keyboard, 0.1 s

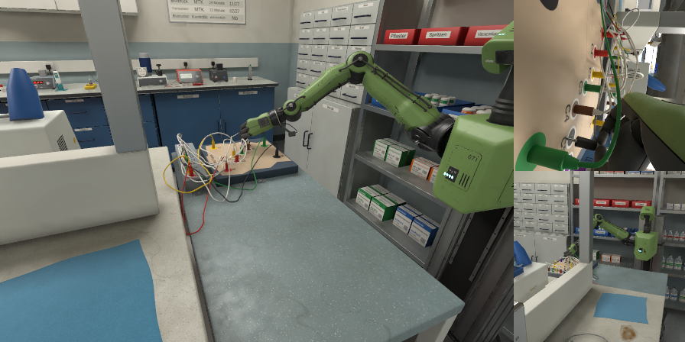R -56 343 997, -66 53 54, -66 -6 -75, 0, tips 16 38 106, 20 52 107, 7 45 63, -10 43 56. Base. Camera 411, 0 45 89, 100 -1 0

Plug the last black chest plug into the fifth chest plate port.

> d2 f1 s2
